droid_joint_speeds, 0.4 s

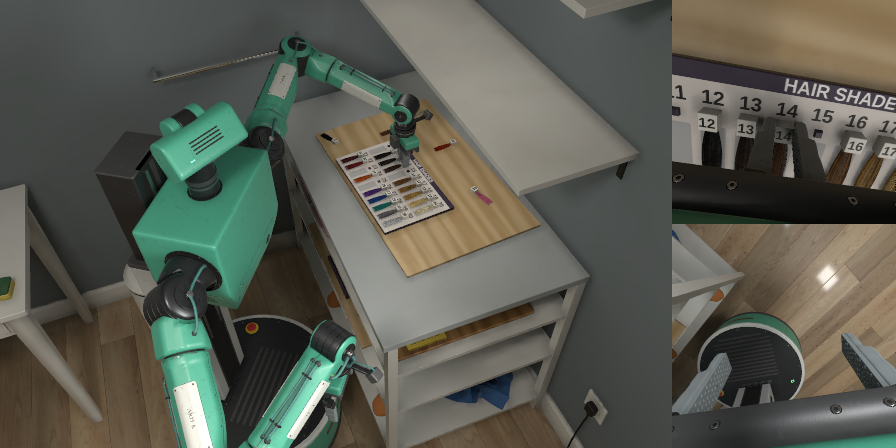R joints 47 51 -42 132 77 -116 67, 424 -254 104, 1 -1 -100, -1 -100 1, 110. L joints 51 100 -69 107 91 -72 48, 386 610 37, -1 -1 -100, 63 -77 0, 17. Torso joints 547. Base. Camera 689 -875 1389, -24 64 -73, 96 28 -7

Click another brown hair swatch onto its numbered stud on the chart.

[0.01, -0.01, 0.00, -0.01, 0.00, -0.01, 0.00, 0.00, -0.02, -0.02, -0.01, -0.02, -0.01, 0.02, 0.00, 1.00, -0.002, 0.000, 0.000, 0.000]
